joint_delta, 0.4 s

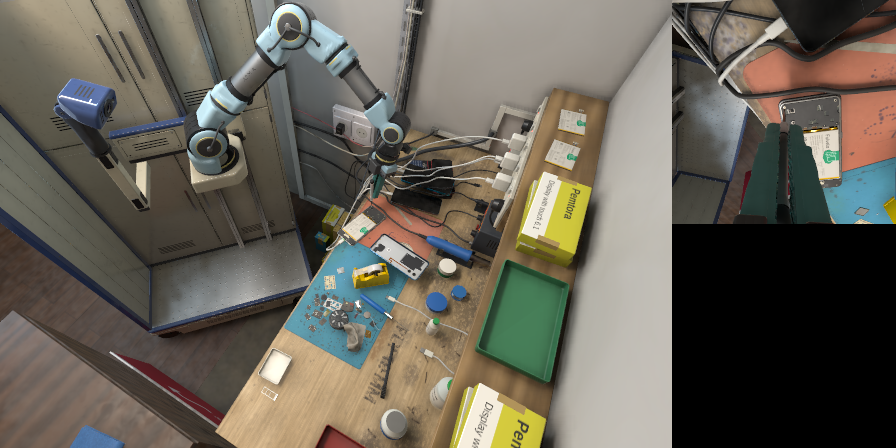R joints -3 44 -38 99 -160 -56 -54, 620 -359 75, -20 -5 -98, 21 -98 0, 7. Torso joints 589. Camera 317 -1052 970, 14 56 -82, 96 -28 -3

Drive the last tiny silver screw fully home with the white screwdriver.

R502512490492524486548493
